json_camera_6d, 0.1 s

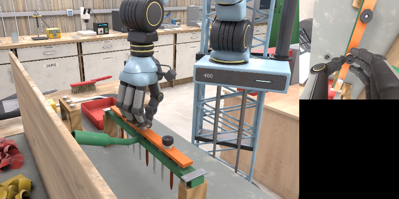R -18 49 748, 0 93 36, -68 27 -68, 22, tips 0 -21 175, 30 11 174, 0 24 178, -30 11 175. Camera 495, -1 -93 -36
{"arm": {"position": [-0.018, 0.049, 0.748], "rotation": [0.733, 0.241, -0.636, -0.680, 0.266, -0.683], "gripper": 0.022, "thumb": [0.000, -0.021, 0.175], "index": [0.030, 0.011, 0.174], "middle": [0.000, 0.024, 0.178], "ring": [-0.030, 0.011, 0.175]}}

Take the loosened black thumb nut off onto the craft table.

{"arm": {"position": [-0.019, 0.049, 0.746], "rotation": [0.949, 0.108, -0.296, -0.315, 0.341, -0.886], "gripper": 0.007, "thumb": [0.000, -0.006, 0.168], "index": [0.030, 0.011, 0.174], "middle": [0.000, 0.009, 0.174], "ring": [-0.030, 0.011, 0.175]}}
